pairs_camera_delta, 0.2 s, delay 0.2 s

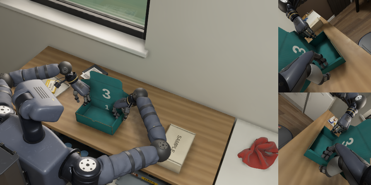R -97 130 1687, -2 73 68, -89 -33 33, 25, tips 15 27 124, 24 67 125, 6 67 125, -10 40 66, -21 39 59. L -320 53 1764, -12 68 73, -91 -37 20, 23, tips 16 -26 124, 24 -67 125, 6 -63 123, -10 -40 66, -21 -40 59. Base. Camera 2160, 8 -71 -70

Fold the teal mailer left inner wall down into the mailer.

R: position x=+8 y=+27 z=+23 rotation rx=-0.2 ry=+0.0 rz=+0.1 thumb thumb_x=+0 thumb_y=+0 thumb_z=+1 index index_x=-1 index_y=-1 index_z=-1 middle middle_x=+0 middle_y=+0 middle_z=+1 ring ring_x=+0 ring_y=+0 ring_z=+0 little little_x=+1 little_y=+0 little_z=+0 | L: position x=-5 y=+11 z=+12 rotation rx=-0.7 ry=-1.2 rz=+1.2 grip=+10 thumb thumb_x=+0 thumb_y=+0 thumb_z=+0 index index_x=+0 index_y=+0 index_z=+0 middle middle_x=+1 middle_y=-21 middle_z=+7 ring ring_x=+0 ring_y=+0 ring_z=+0 little little_x=+0 little_y=+0 little_z=+0 | base forward=+0 left=+0 turn_left=+0.0
